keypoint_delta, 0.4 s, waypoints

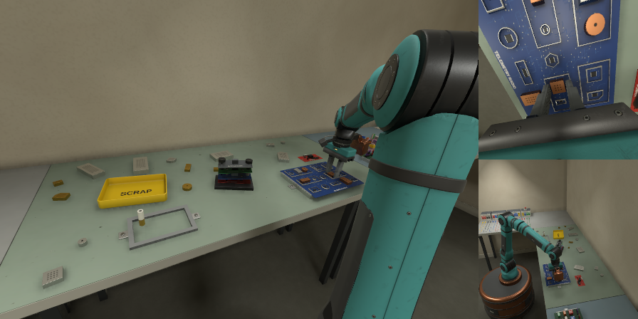R 416 402 770, 0 100 0, -46 0 89, 30. Base. Camera 436, 4 44 90, 100 -8 0

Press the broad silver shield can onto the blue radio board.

R497481504499501501499501501 B500500500
